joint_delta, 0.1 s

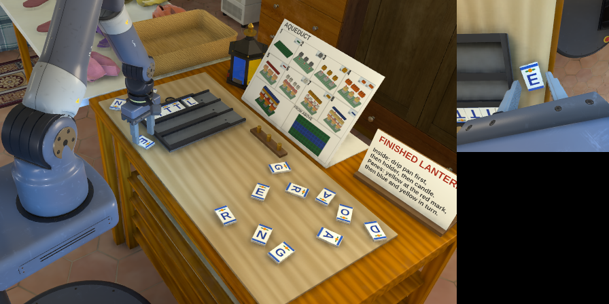R joints -23 44 107 0 29 104, 397 146 43, 0 0 -100, -99 -16 0, 49. Torso joints 539. Base. Camera -203 -763 878, 56 53 -64, 72 -69 6

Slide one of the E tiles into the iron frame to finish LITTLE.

R499520499500482501500
